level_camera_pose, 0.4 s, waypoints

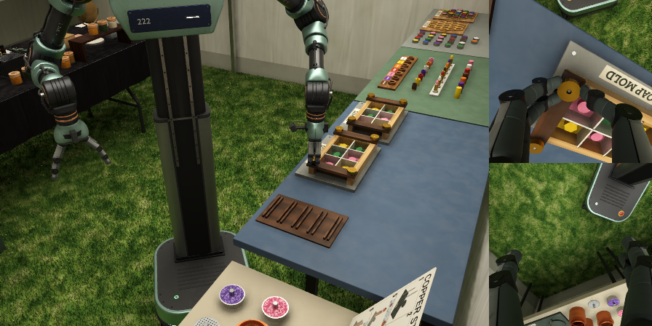R -499 689 1062, 0 100 0, 84 0 54, 126, tips 0 -75 146, 12 74 147, -12 74 147. L 204 807 1253, 0 100 0, 10 0 99, 19, tips 0 18 145, 12 -18 146, -12 -18 146. Base. Camera 881, -2 55 84, 100 4 0
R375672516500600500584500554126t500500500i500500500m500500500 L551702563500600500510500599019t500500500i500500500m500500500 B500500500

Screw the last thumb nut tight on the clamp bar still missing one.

R375672515500600500584500554126 L551702563500600500586500551005t500489496i500507498m500507498
